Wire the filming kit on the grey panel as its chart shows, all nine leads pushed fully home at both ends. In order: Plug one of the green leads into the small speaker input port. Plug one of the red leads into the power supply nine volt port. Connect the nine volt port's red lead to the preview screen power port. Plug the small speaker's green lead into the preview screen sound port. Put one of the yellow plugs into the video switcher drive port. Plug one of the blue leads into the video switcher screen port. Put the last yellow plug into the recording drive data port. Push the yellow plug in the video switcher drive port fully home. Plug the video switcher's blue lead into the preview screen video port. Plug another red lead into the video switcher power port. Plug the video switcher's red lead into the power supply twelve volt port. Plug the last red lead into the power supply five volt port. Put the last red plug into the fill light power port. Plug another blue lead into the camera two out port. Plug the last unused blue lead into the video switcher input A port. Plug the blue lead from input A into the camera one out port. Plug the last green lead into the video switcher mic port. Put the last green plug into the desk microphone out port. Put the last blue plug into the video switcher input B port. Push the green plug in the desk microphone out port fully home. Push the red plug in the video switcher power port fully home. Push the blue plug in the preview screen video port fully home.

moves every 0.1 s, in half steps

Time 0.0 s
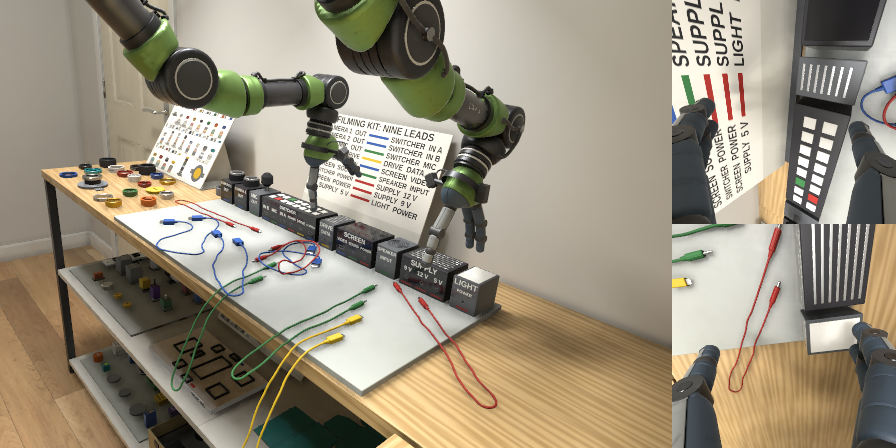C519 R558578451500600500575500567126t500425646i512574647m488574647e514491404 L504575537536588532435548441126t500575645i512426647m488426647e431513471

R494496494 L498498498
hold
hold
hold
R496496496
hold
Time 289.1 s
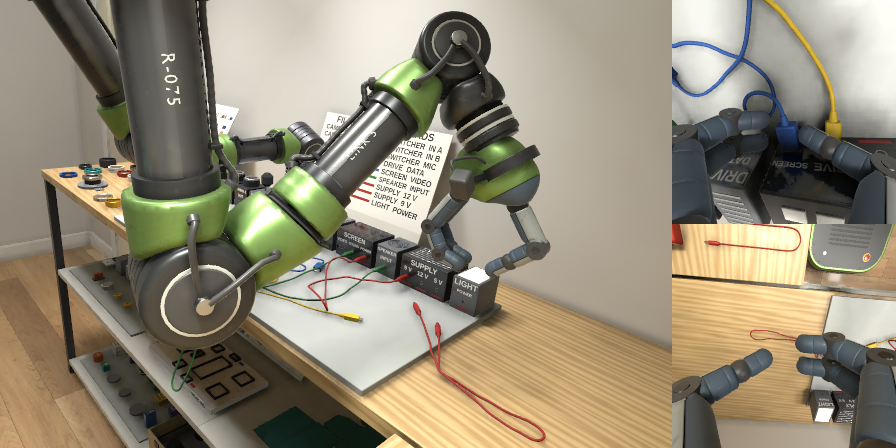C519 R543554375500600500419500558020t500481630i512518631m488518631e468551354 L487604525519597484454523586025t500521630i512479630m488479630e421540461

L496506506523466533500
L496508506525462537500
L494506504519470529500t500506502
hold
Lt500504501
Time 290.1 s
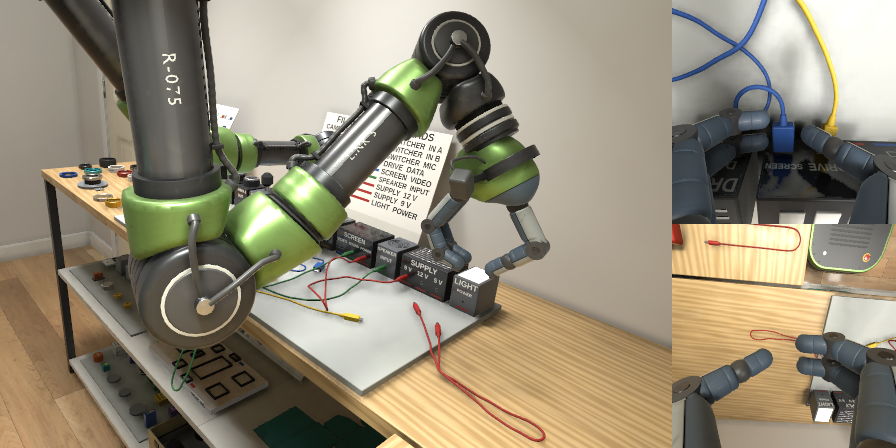C519 R543554375500600500419500558020t500481630i512518631m488518631e468551354 L487605527500600500434500575028t500524630i512479630m488479630e430536462

Lt500497500i500504500m500504500
Lt500495499i500505500
Lt500494499i500505500m500504500
Lt500495500i500505500m500504501
Lt500495500i500500501m500504500
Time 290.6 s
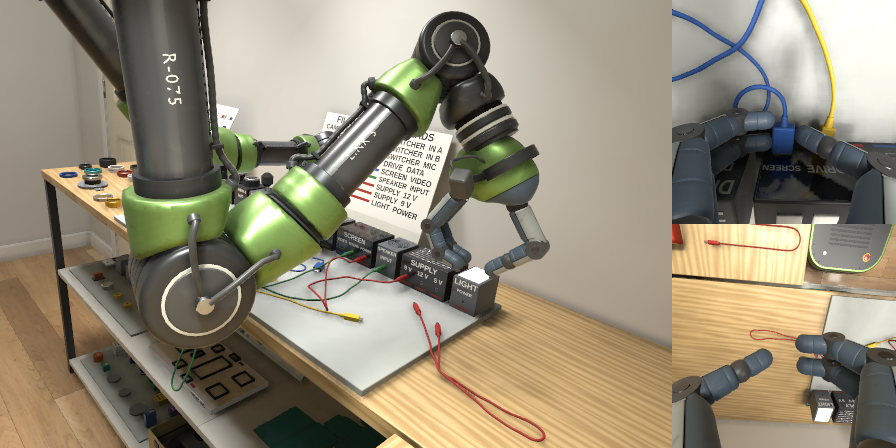C519 R543554375500600500419500558020t500481630i512518631m488518631e468551354 L486606527500600500434500575017t500518629i512484631m488483630e430536462

Lt500499500i500501500m500500501
Lt500496497i500503498m500503498
Lt500493495i500507496m500506496
Lt500490493i500509495m500508495
Li500508496m500508496
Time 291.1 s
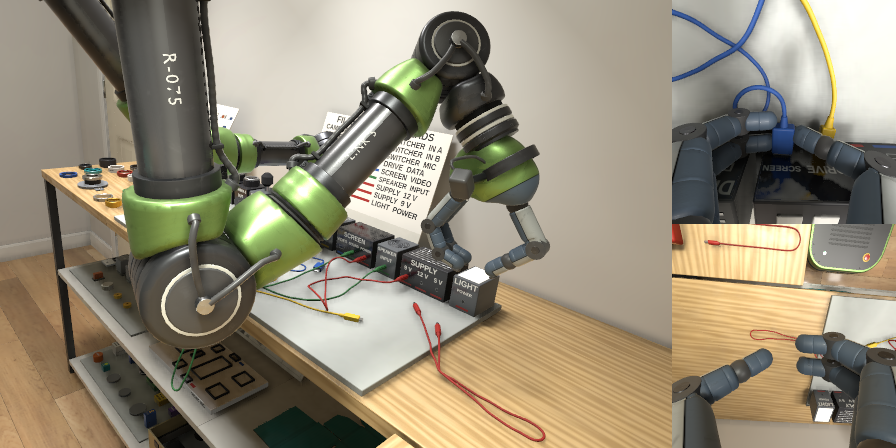C519 R543554375500600500419500558020t500481630i512518631m488518631e468551353 L487606527500600500434500575013t500515628i512486630m488484630e430536462

L498496502t500491495
L500494504i500507497
L502494508t500492496
L506494510
L508494512
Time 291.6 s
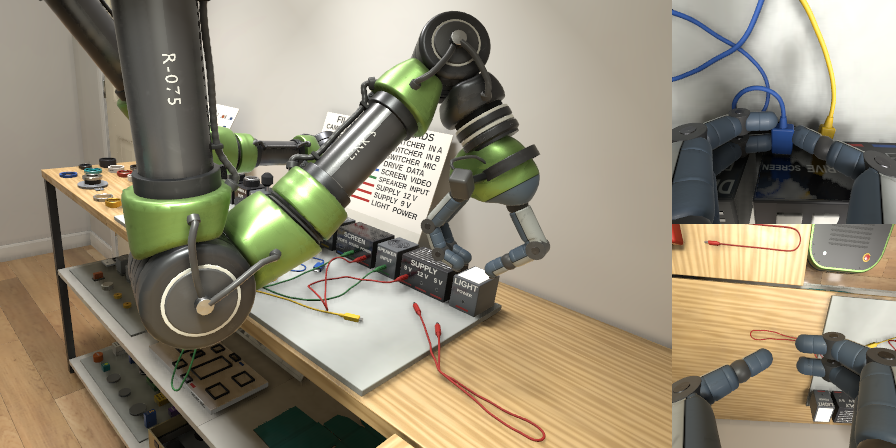C519 R543554375500600500419500558020t500481630i512518631m488518631e468551353 L487606527500600499434500575013t500515628i512486629m488484630e430535463

L510494512
L511494514
L513496517
L513496517
L513494517
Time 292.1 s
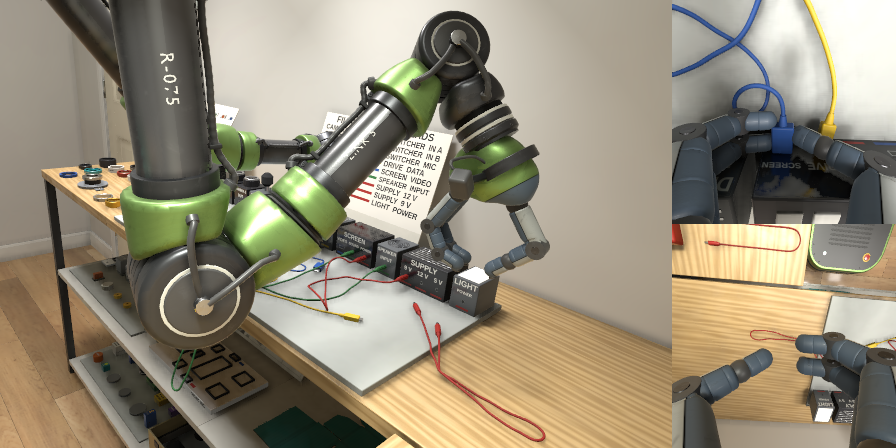C519 R542554375500600500419500558020t500481630i512518631m488518631e468551354 L487606528499600499434500575013t500515628i512485630m488484630e432534464

L511492514
L504494508
L498494502
L494494498
L492496496
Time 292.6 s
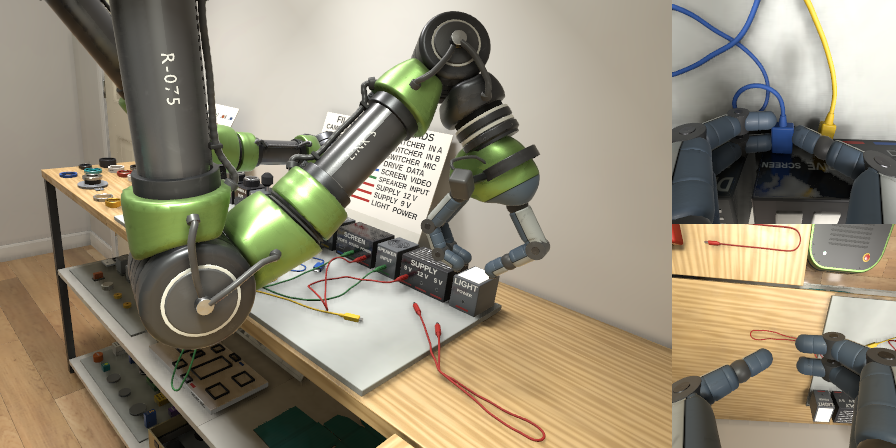C519 R543554375500600500419500558020t500481630i512518631m488518631e468551354 L487606527500600500434500575013t500515628i512485630m488484630e431535463

hold
hold
hold
hold
hold
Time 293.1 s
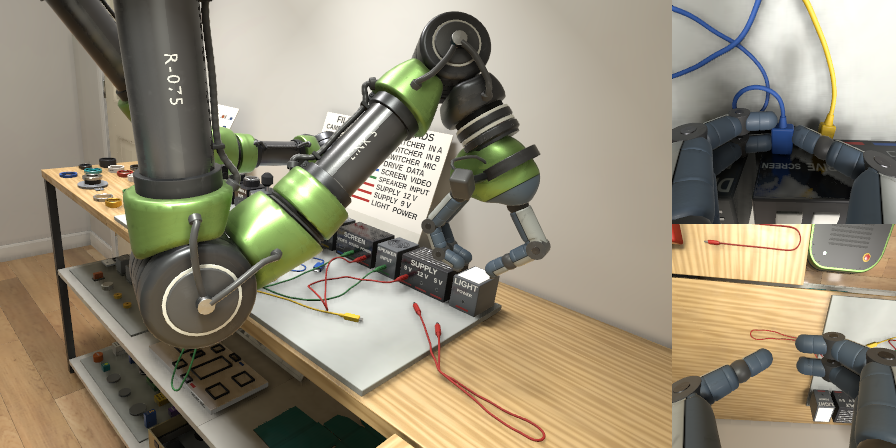C519 R543554375500600500419500558020t500481630i512518631m488518631e468551354 L487606527500600500434500575012t500515628i512486630m488484630e430536463

hold
L496496500t500496498i500504499m500504499
L498496500t500501500i500501500m500501500
Lt500501500i500499500m500499500
Lt500503499i500497499m500497499
Lt500503499i500496499m500496499
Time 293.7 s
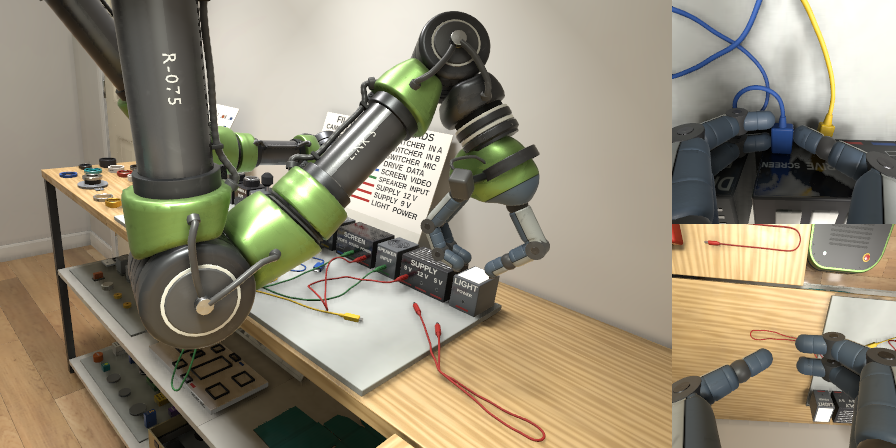C519 R543554375500600500419500558020t500481630i512518631m488518631e468551353 L487605527500600500434500575018t500517628i512483630m488482630e430535463

Lt500503500
L498500500m500499500
Li500499500
Lt500501501
Lt500502501
L496496498t500502502
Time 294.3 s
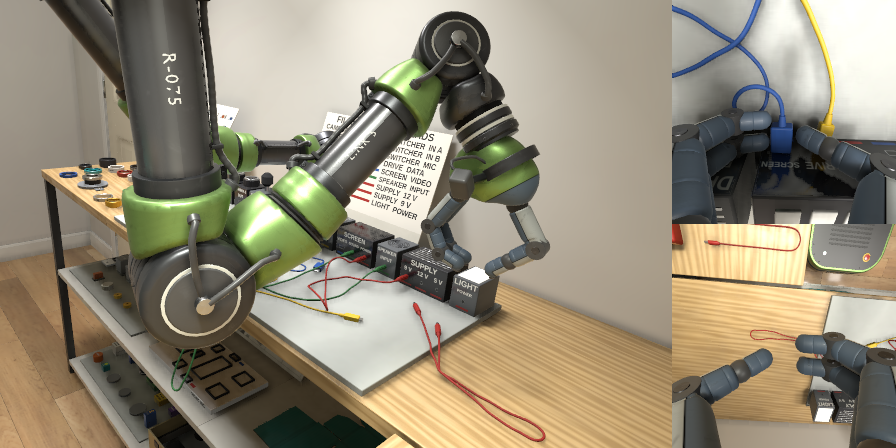C519 R543554375500600500419500558020t500481630i512518631m488518631e468551353 L487605527500600500434500575022t500519628i512481630m488480630e430535463

L492484494i500500501
L485468485
L473452471
L466444455500502500500
L476446433500510500500
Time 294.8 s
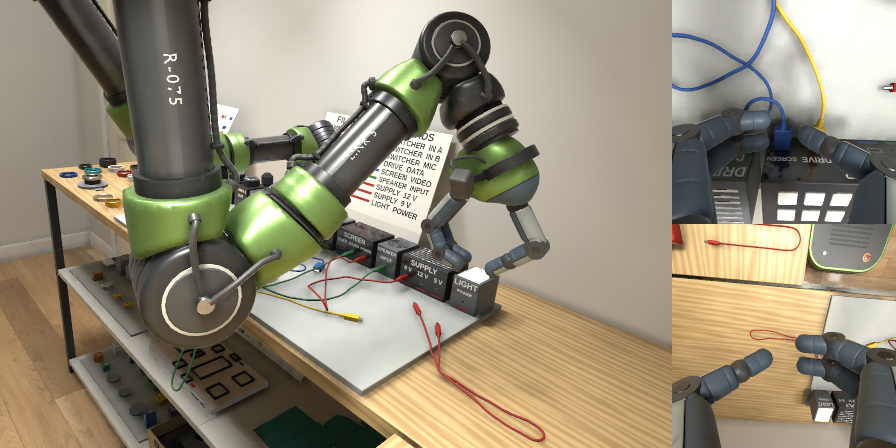C519 R543554375500600500419500558020t500481630i512518631m488518631e468551354 L483599523500600500434500575024t500521630i512481631m488480630e426539459

L493454412500518502500
L518462393498530502500
L536470379498536502500
L549478374498542502500
L553482372498542502500
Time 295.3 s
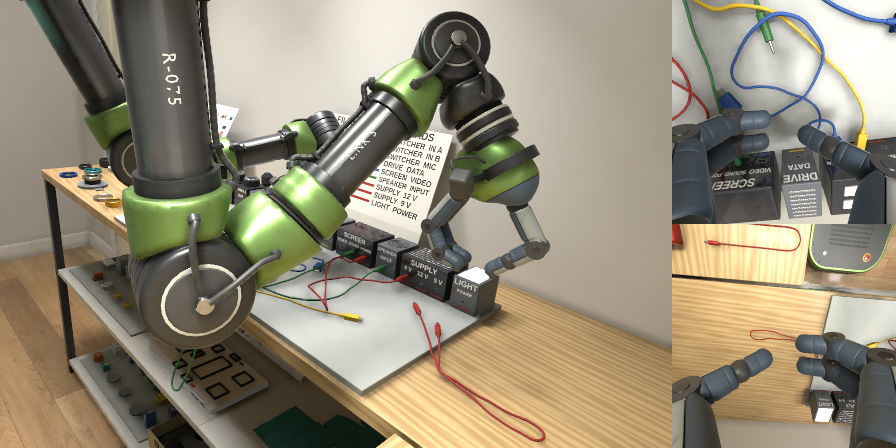C519 R543554375500600500419500558020t500481630i512518631m488518631e468551354 L488592502499600500452500587024t500521630i512481631m488480630e420544449

L553488370500544500500
L551490370498544500500
L551494370498546500500
L553496372498546500500
L553500372498546498500
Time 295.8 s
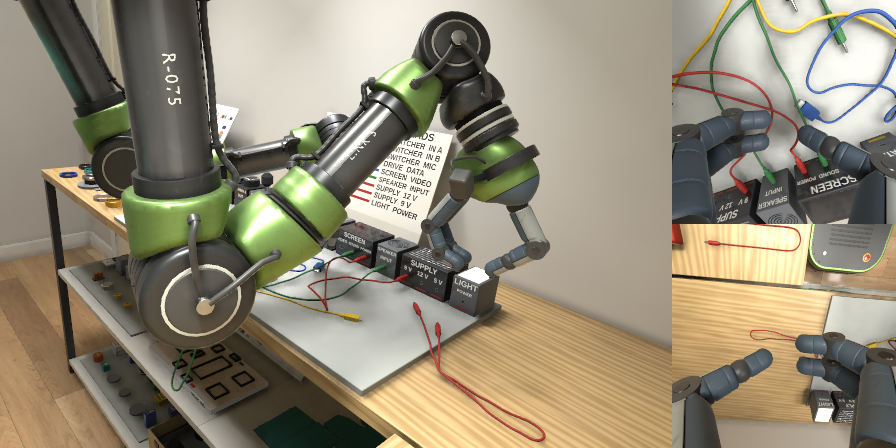C519 R543554375500600500419500558020t500481630i512518631m488518631e468551354 L499591477498600500480500598024t500521630i512481631m488480630e420545440

L553502372498546498500
L553504374498544498500
L551506378500544500500
L548510386500540498500
L544512394500538498500
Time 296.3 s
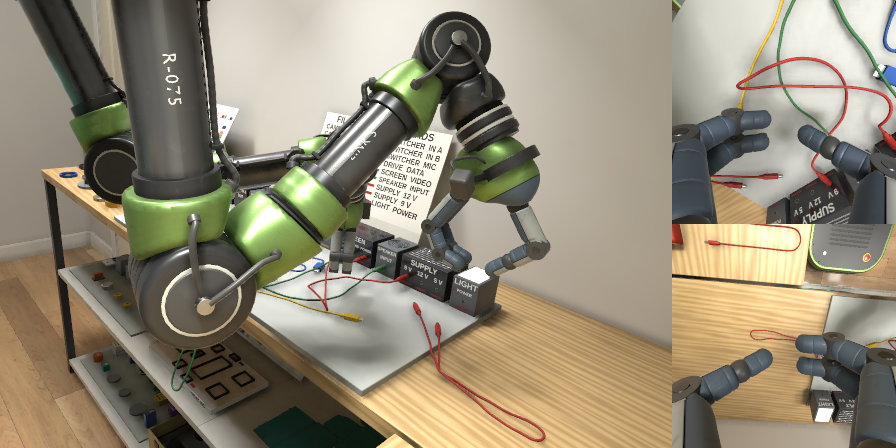C519 R543554375500600500419500558020t500481630i512518631m488518631e468551354 L509592453499600501509500600024t500521630i512481631m488480630e422545433

L538512405498532498500
L531512417498530498500
L527512431498524498500
L520512443498520498500
L516508455498516498500
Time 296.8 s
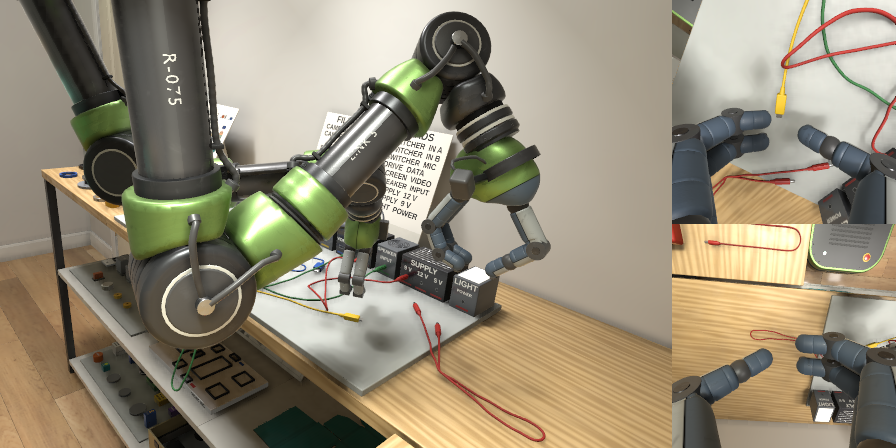C519 R543554375500600500419500558020t500481630i512518631m488518631e468551354 L515595438500600500527500596024t500521630i512481631m488480630e425544428

L511506464500512498500
L505504478500508500500
L502502488
hold
L498498498
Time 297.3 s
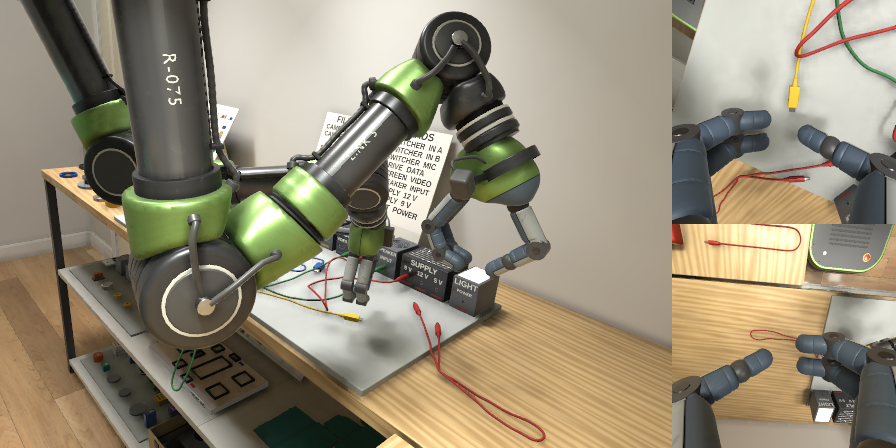C519 R543554375500600500419500558020t500481630i512518631m488518631e468551354 L517595434499600500531500595024t500521630i512481631m488480630e426543427

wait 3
L492508506500502498500
L488518510
L481530517500506498500
L479538519
L477544521500506500500
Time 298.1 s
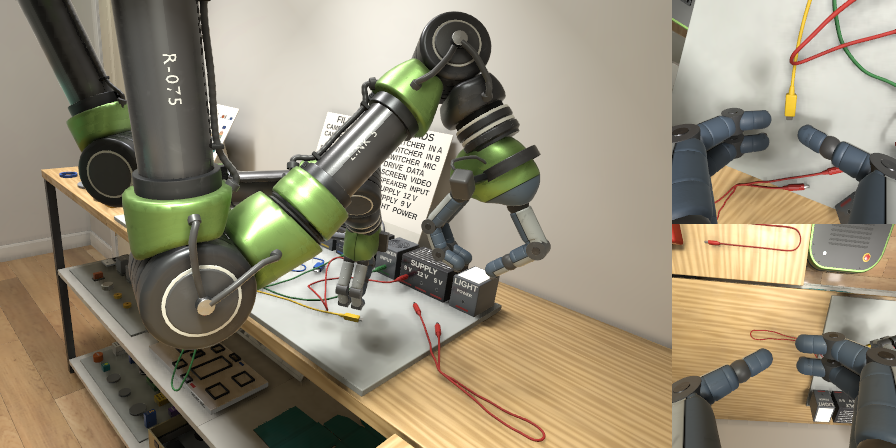C519 R543554375500600500419500558020t500481630i512518631m488518631e468551354 L515599436500600500533500594024t500521630i512481631m488480630e423545428

L479548517500506500500
L485544513
L492540508
L494532504
L496524500
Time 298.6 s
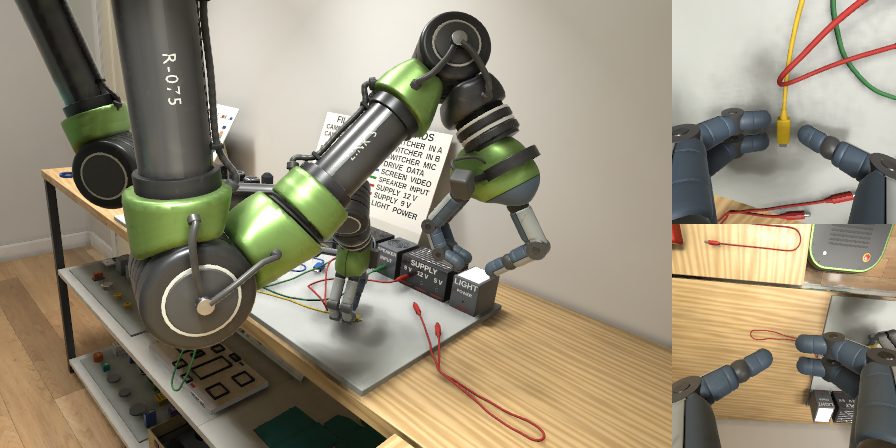C519 R543554375500600500419500558020t500481630i512518631m488518631e468551354 L513608439500600500536500593024t500521630i512481631m488480630e420546429

L496514500
hold
hold
hold
Lt500495501i500505500m500504501
hold
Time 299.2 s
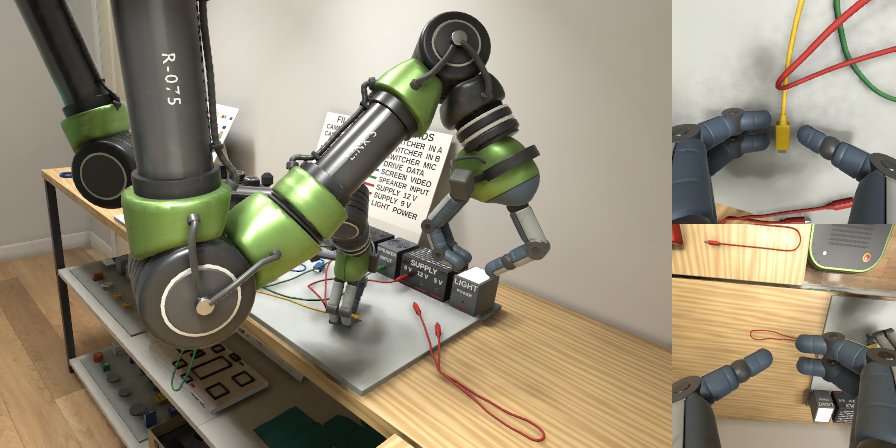C519 R543554375500600500419500558020t500481630i512518631m488518631e468551354 L513609439500600500536499593022t500520629i512482631m488481630e420546429

L496504498t500495500i500505500m500505500
Lt500494500i500505500m500505500
Li500505500m500505500
Lt500495500i500505500m500505500
Lt500499500i500503500m500505500
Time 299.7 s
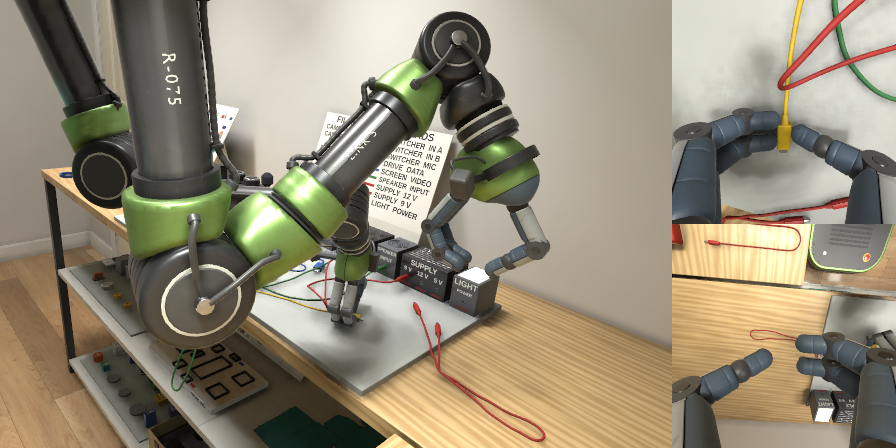C519 R543554375500600500419500558020t500481630i512518631m488518631e468551354 L513609439501600501536499593010t500515630i512489631m488488631e420546429

Lt500498499i500501499m500501499
Lt500496498i500502498m500501498
hold
L496500496m500502499
L496494496
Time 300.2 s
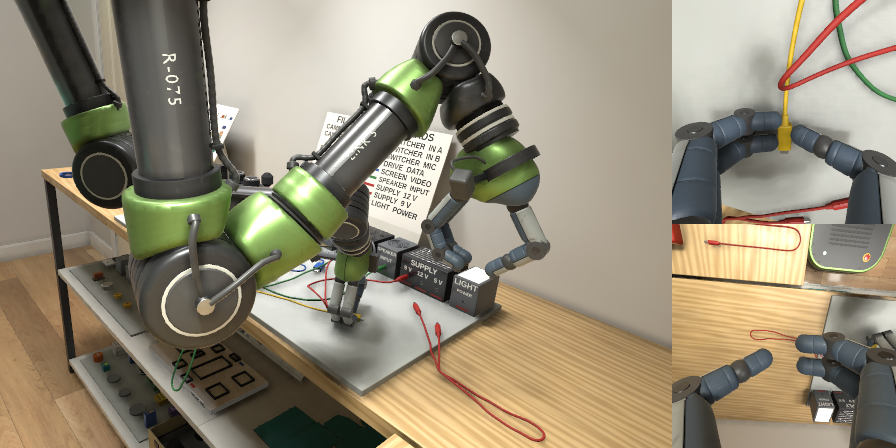C519 R543554375500600500419500558020t500481630i512518631m488518631e468551354 L513609439500600500536499593008t500514629i512490630m488488630e420546429

L496486498
L496476500
L498466500t500498499m500501499
L498458500
L498454500
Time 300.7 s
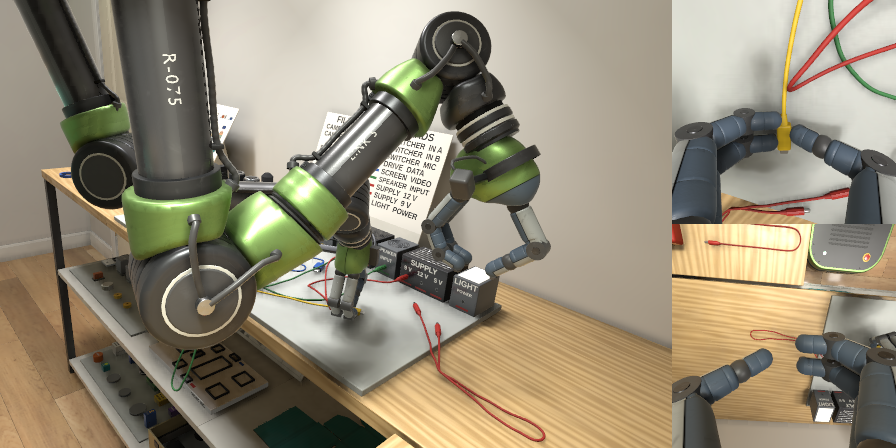C519 R543554375500600500419500558020t500481630i512518631m488518631e468551354 L513605439500600500536500593008t500514629i512489630m488488630e420546429

L498454500
L498462500
hold
hold
hold
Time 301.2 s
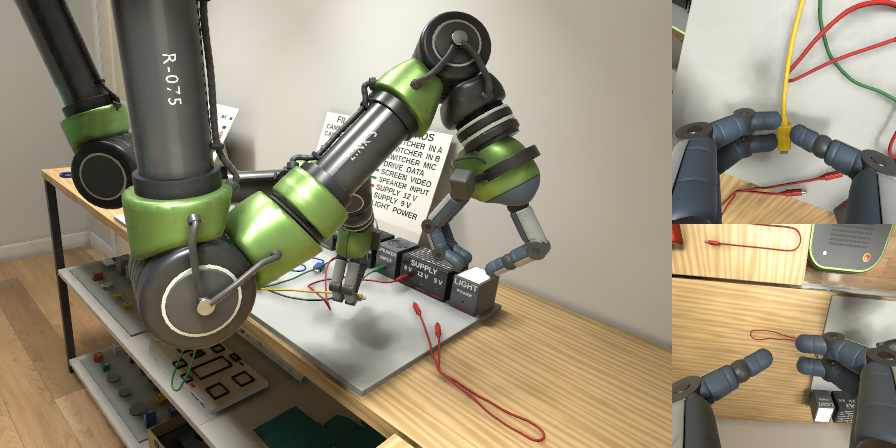C519 R543554375500600500419500558020t500481630i512518631m488518631e468551354 L513599439500600500536500593008t500514629i512489630m488488630e420546429

hold
L488496490500496500500
L479494479500490500500
L465494463500484500500
L456492454500480500500
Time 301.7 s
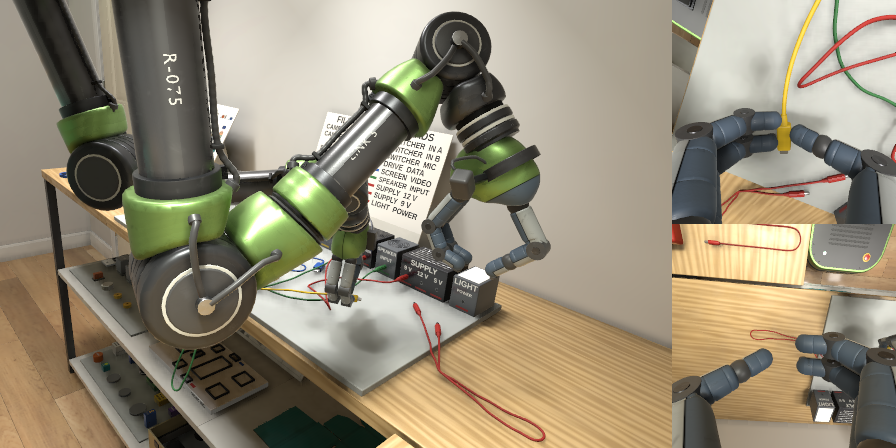C519 R543554375500600500419500558020t500481630i512518631m488518631e468551354 L510598435500600500531500595008t500514629i512489630m488488630e419546428

L446488454500474500500
L435486464500470500500
L428482495500468500500
L423478529500466500500
L418476557498464500500
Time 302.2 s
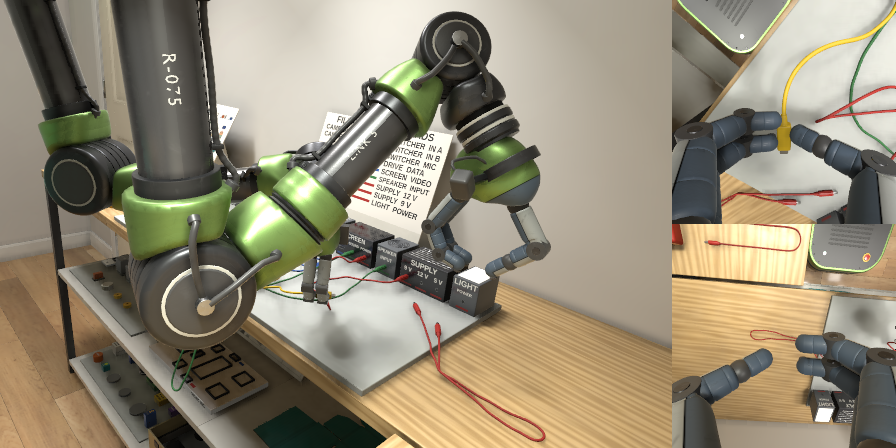C519 R543554375500600500419500558020t500481630i512518631m488518631e468551354 L497595433501600500511500599008t500514629i512489630m488488630e411548427

L417474571498464502500t500497498m500502499
L425478579500462502500
L439482584500460502500
L453490590500458500500
L464494595500456500500t500498499i500503499
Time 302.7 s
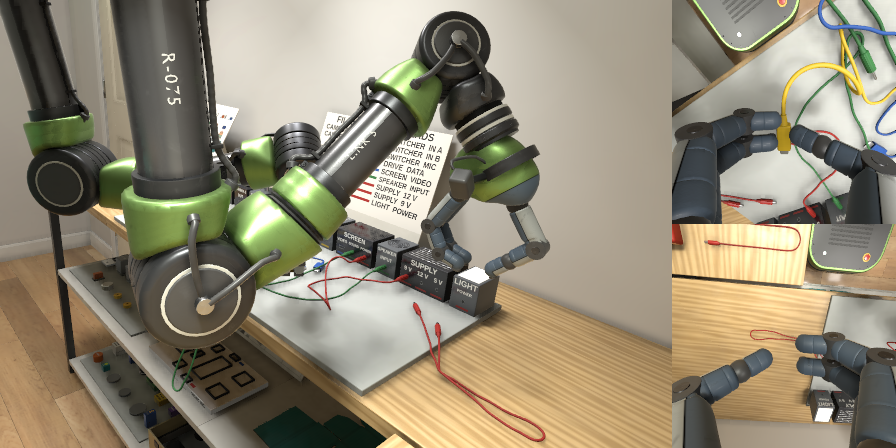C519 R543554375500600500419500558020t500481630i512518631m488518631e468551354 L485591449501600499485501599008t500513629i512489630m488488630e403550431

L470498599502454500500t500499500i500502499m500502500
L474498601502454500500
L474498601502454500500
L474498603502456498500t500498499
L478502603502458498500
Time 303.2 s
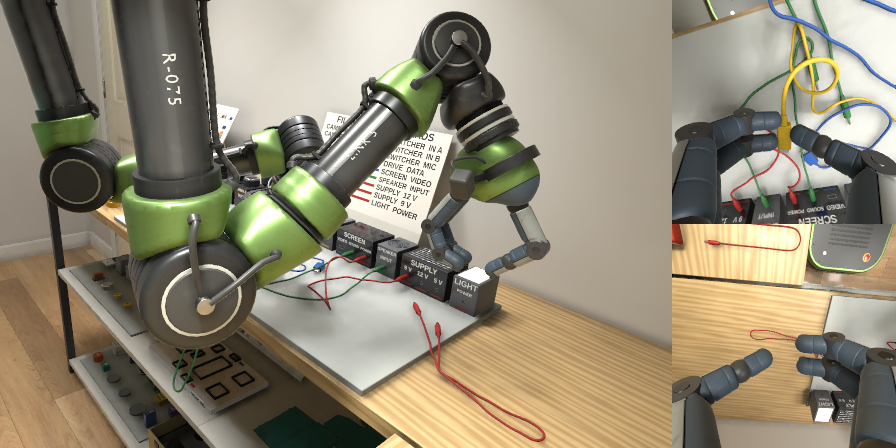C519 R543554375500600500419500558020t500481630i512518631m488518631e468551354 L480591469501600500455501590008t500514629i512489630m488488631e404550434

L484508605502460500500
L494514608500464502500
L502520612500468502500
L508524612500472502500m500502499
L512526611502476500500
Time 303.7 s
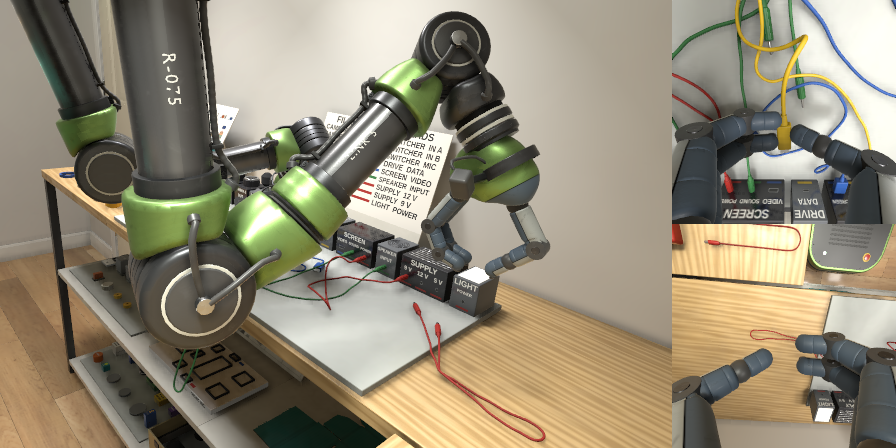C519 R543554375500600500419500558020t500481630i512518631m488518631e468551354 L480595490500600499436501577008t500514629i512489630m488488631e411548441

L518528599504488498500t500497498m500503498
L525528587506498494500
L529528571506508494500
L530528559506510494500t500497499m500502499
L528528547504510496500
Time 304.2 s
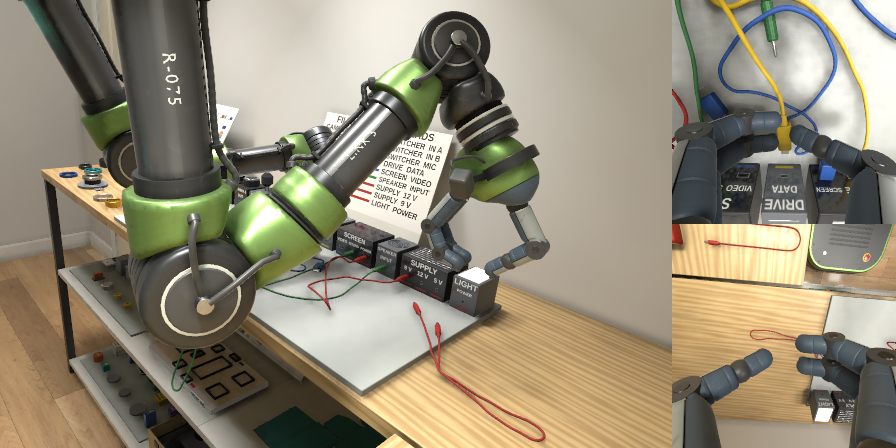C519 R543554375500600500419500558020t500481630i512518631m488518631e468551354 L486601506503600502436500577008t500514629i512489630m488489630e419544448

L527526537504506496500
L523522529
L517516519502502498500
L510510512t500498499m500501499
hold
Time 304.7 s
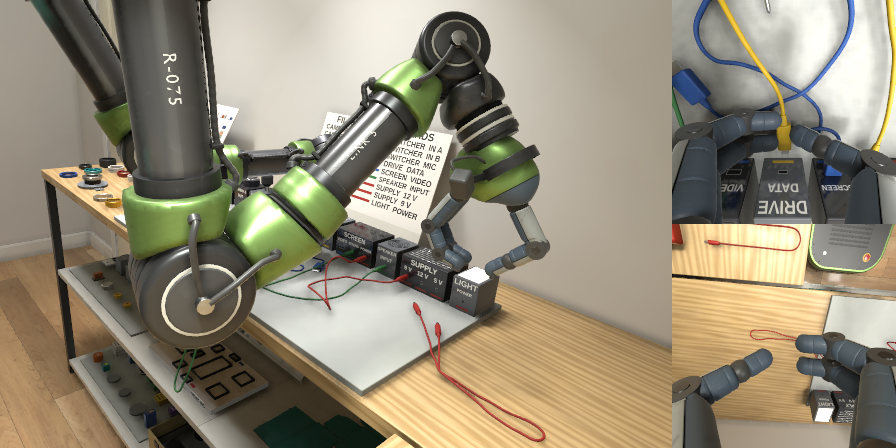C519 R543554375500600500419500558020t500481630i512518631m488518631e468551354 L490605511504600503438500578008t500514629i512489630m488488630e424542452

hold
hold
hold
hold
hold
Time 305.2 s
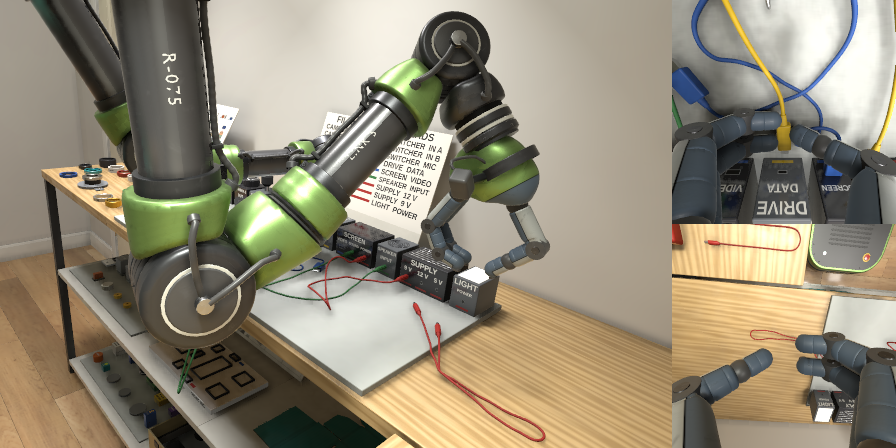C519 R543554375500600500419500558020t500481630i512518631m488518631e468551354 L490605511504600503438500578008t500514629i512489630m488488630e424542452

hold
hold
hold
hold
hold
L502498502
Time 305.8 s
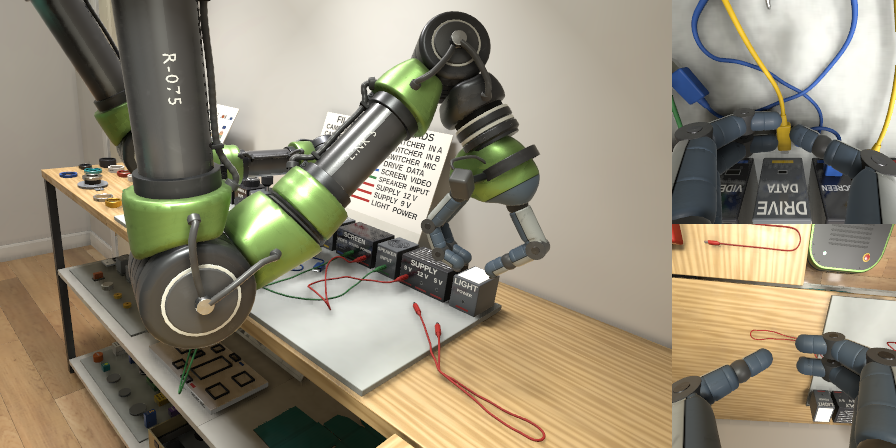C519 R543554375500600500419500558020t500481630i512518631m488518631e468551354 L490605511504600503438500578008t500514629i512489630m488488630e424542452

L506498504502502500500
L510500508
L514500511
L516500513502502500500
L515500515502502500500
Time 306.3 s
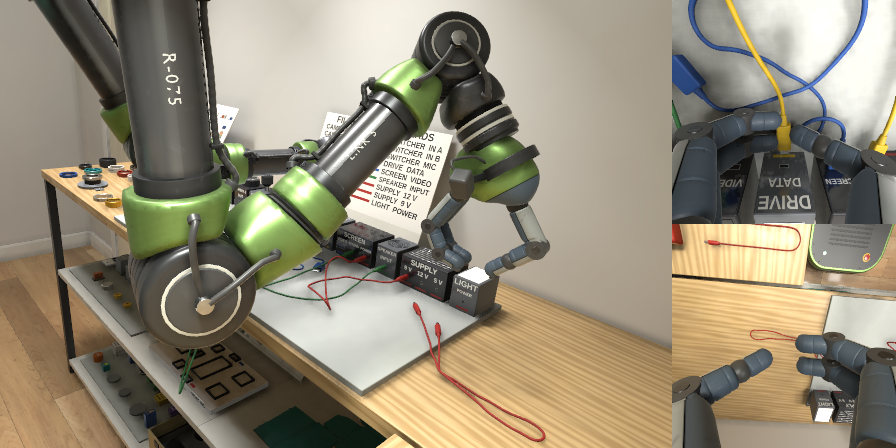C519 R543554375500600500419500558020t500481630i512518631m488518631e468551354 L492605513504600504439499579008t500514629i512489630m488488630e426541453

L514498513
L512498512502502500500
L510498510
L506500506
L504498504
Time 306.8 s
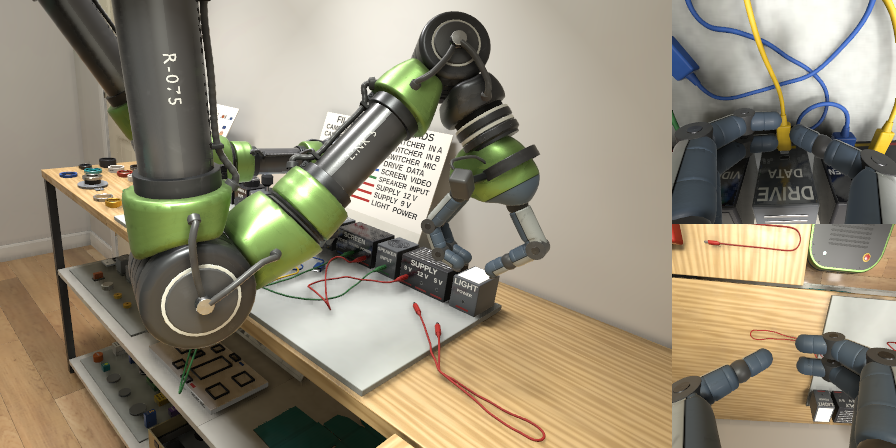C519 R543554375500600500419500558020t500481630i512518631m488518631e468551353 L495605515503600505439498580008t500514629i512489630m488488630e429539455

hold
hold
hold
L498498500494502504500
L498498500490502508500
L500496502490502508500
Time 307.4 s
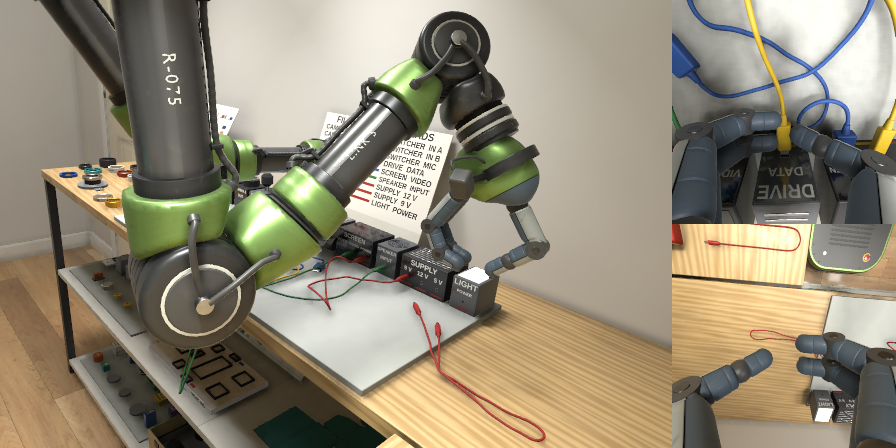C519 R543554375500600500419500558020t500481630i512518631m488518631e468551353 L495605515502600503440499580008t500514629i512489630m488488630e430538456

hold
L502498504
L500498502498500500500
L500498502496500498500
L500498502494500496500
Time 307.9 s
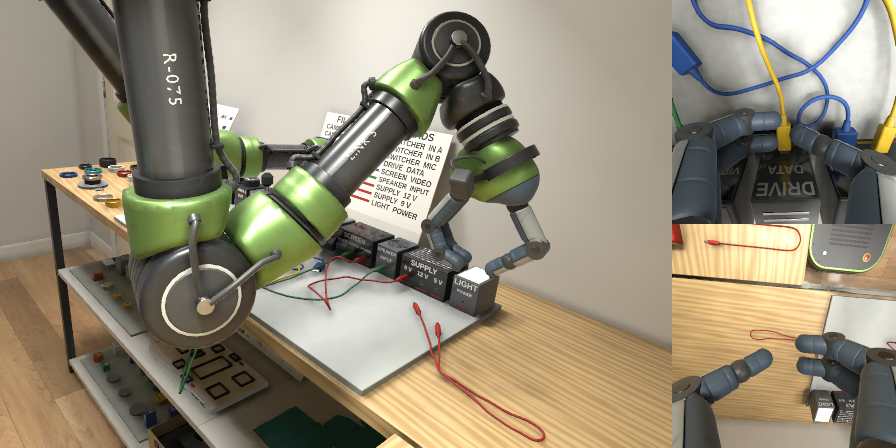C519 R543554375500600500419500558020t500481630i512518631m488518631e468551354 L495605516500600500440500580008t500514629i512489630m488488630e432536458

L502498504500500500500
L502498504508500506500
L502498502506500504500
L502498502498500498500
L500498502494500494500
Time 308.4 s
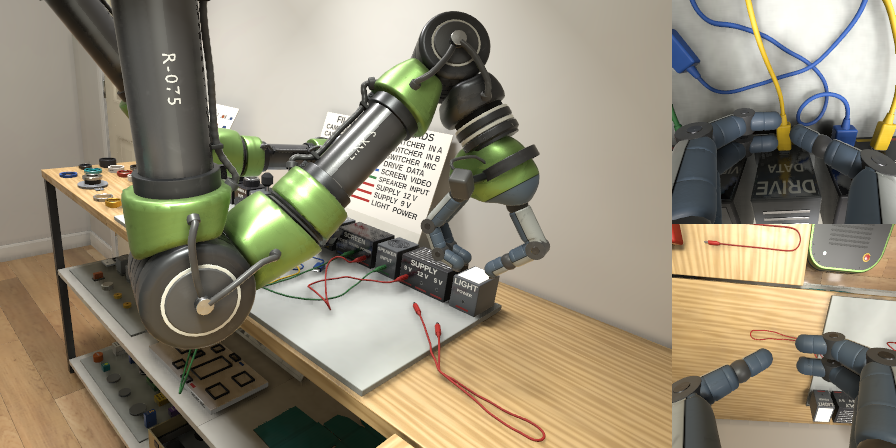C519 R543554375500600500419500558020t500481630i512518631m488518631e468551353 L496605516499600500440499580008t500514629i512489630m488488630e433535458

L500498502t500497499i500503499m500503500
Lm500503499
hold
hold
L502498502t500495497i500505498m500504498
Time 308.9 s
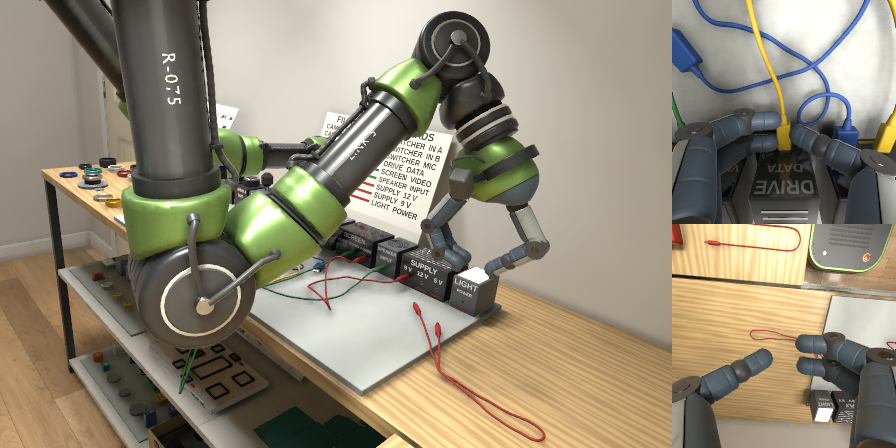C519 R543554375500600500419500558020t500481630i512518631m488518631e468551354 L496605516501600498440502580008t500513629i512489631m488488630e432536458

L502498504t500491494i500508496m500507496
L504496506498500498500
L504496508496500496500t500491495
L508496510m500508496
L508496510500500498500
